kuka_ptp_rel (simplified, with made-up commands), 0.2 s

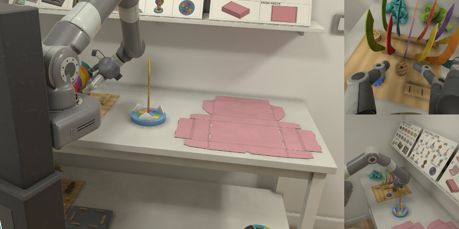R joints -3 52 16 92 19 68 -64, 534 321 97, -36 62 -69, 85 53 3, 62, tips 0 -44 176, 30 125 157, 0 41 178, -30 125 157. Torso joints 780. Base. Camera -609 -752 666, 80 45 -41, 51 -86 5

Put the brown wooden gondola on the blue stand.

PTP_REL {A1 -0.16, A2 0.64, A3 0.03, A4 -0.27, A5 0.17, A6 -0.47, A7 0.01}
GRIP(62.5)
